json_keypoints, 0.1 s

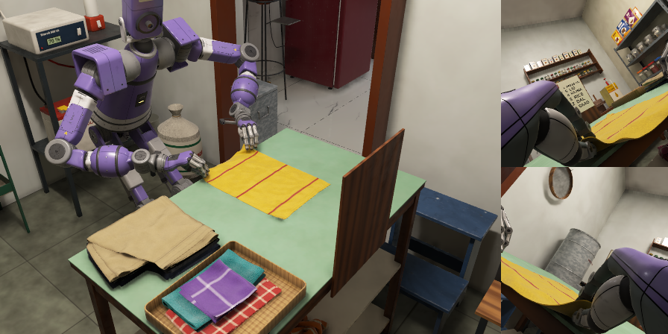R 510 -102 823, 61 47 -64, 55 33 77, 1, tips 16 38 125, 21 55 126, 4 54 126, -12 53 122. L 514 128 823, 61 -46 -64, -55 33 -77, 0, tips 15 -38 125, 21 -53 126, 4 -53 126, -12 -57 121. Base. Camera 1602 -1059 1766, -57 62 -54, 75 66 -2
{"right": {"points": [436.6, -158.5, 899.2, 504.1, -105.7, 814.6, 515.6, -98.8, 830.6], "thumb": [15.5, 38.4, 124.6], "index": [20.8, 54.9, 125.5], "middle": [4.3, 53.7, 125.6], "ring": [-12.3, 52.8, 122.0]}, "left": {"points": [440.9, 183.5, 899.6, 508.8, 131.0, 815.1, 519.9, 124.4, 830.5], "thumb": [15.4, -38.3, 124.7], "index": [21.1, -53.1, 126.1], "middle": [4.1, -52.8, 125.8], "ring": [-12.1, -56.7, 121.4]}, "base": [0.0, 0.0, 0.000]}

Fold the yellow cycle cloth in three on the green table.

{"right": {"points": [435.5, -159.0, 897.9, 503.7, -106.2, 813.9, 514.6, -99.6, 829.4], "thumb": [14.5, 43.4, 124.6], "index": [20.8, 49.9, 125.5], "middle": [4.3, 47.7, 125.6], "ring": [-12.3, 46.8, 122.0]}, "left": {"points": [438.7, 183.7, 897.7, 507.6, 131.1, 814.2, 518.5, 124.5, 829.7], "thumb": [15.4, -42.8, 124.5], "index": [21.1, -46.1, 125.1], "middle": [4.1, -46.8, 125.8], "ring": [-12.1, -52.7, 121.3]}}
